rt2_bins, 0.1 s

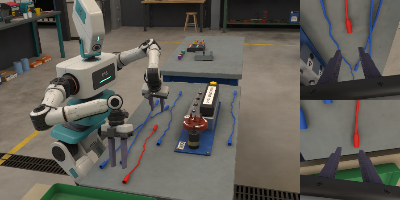R 493 -423 76, 15 -26 -95, 99 -1 16, 44. L 435 50 121, -16 44 -89, -98 -19 8, 44. Base. Camera 1158 -1350 826, -44 81 -38, 88 47 -4

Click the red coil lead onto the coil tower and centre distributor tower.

0 132 130 126 121 135 136 167 125 125 118 137 127 127 168 128 128 128
